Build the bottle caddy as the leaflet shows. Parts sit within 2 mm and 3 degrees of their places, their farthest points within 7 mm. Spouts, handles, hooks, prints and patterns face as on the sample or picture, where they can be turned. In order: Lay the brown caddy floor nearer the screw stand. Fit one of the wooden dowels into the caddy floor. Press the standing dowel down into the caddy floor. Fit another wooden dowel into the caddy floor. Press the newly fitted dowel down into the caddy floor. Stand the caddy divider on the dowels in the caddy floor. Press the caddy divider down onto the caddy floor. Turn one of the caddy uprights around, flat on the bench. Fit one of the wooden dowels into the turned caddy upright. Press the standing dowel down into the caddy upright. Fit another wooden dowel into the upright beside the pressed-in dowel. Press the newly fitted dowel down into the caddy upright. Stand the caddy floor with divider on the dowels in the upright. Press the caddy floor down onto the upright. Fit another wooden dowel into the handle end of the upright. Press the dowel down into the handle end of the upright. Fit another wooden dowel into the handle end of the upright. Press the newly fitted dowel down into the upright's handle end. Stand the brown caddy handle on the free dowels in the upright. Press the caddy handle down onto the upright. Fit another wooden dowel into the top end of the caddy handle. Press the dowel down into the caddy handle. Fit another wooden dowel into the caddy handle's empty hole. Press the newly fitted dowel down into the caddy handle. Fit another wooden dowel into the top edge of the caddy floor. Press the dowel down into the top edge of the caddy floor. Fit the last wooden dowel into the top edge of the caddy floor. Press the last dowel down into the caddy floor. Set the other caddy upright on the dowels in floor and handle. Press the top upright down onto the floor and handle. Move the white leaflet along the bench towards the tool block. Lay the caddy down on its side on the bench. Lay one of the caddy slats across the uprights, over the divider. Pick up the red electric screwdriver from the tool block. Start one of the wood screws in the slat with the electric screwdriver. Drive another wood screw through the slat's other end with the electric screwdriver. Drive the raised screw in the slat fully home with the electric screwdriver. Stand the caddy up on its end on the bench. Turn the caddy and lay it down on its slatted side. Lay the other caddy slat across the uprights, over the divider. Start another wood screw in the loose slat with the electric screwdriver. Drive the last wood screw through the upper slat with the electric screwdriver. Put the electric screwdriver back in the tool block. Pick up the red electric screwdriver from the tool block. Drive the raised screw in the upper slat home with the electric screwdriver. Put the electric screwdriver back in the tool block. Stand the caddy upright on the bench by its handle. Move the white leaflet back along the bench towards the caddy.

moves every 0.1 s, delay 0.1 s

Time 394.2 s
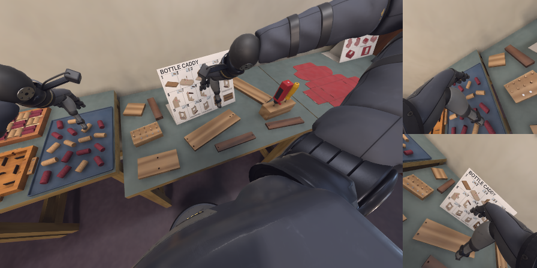C556 R511589359500600500448500585096t515488623i521606624m504606625r487607622l472604602e597509323 L396591336500600500552500415096t515512623i521394624m504394625r487393622l472396602e378568244 E469556

Re497489510 Le501489496
Re497489510 Le501489496
Re496489510 Le501489496
Re496490510 Le501488496
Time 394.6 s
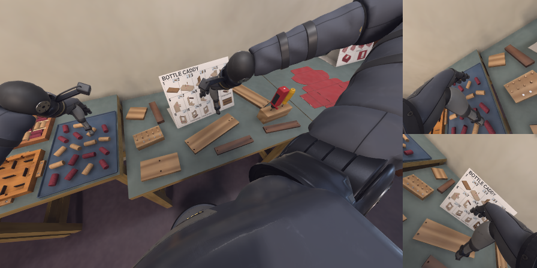C556 R511598359500600500448500585096t515488623i521606624m504606625r487607622l472604602e595513327 L396600336500600500552500415096t515512623i521394624m504394625r487393622l472396602e378572242 E469556

Re497491510 Le501488496
Re496491509 L500499500e502488496
R500499500e497491508 Le502489497
Re497493507 Le501491498
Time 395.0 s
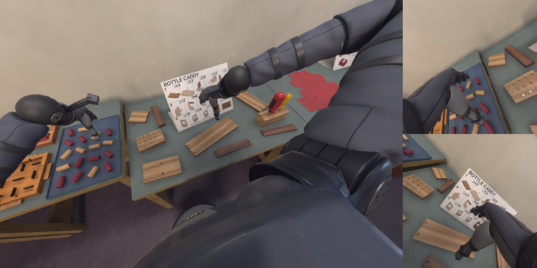C556 R511606359500600500448500585096t515488623i521606624m504606625r487607622l472604602e594517331 L396608336500600500552500415096t515512623i521394624m504394625r487393622l472396602e379576240 E469556

Re498495505 Le501493498
Re499496504 Le501495499
L500499500
Re499498502 Le500497499
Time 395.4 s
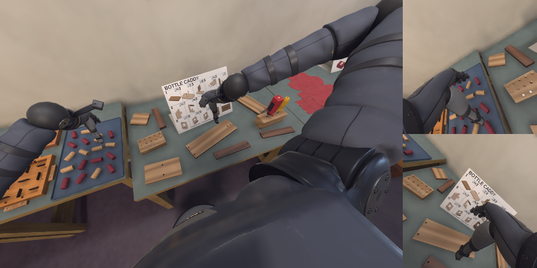C556 R511610359500600500448500585096t515488623i521606624m504606625r487607622l472604602e593520333 L396612336500600500552500415096t515512623i521394624m504394625r487393622l472396602e379577240 E469556

hold
hold
hold
hold
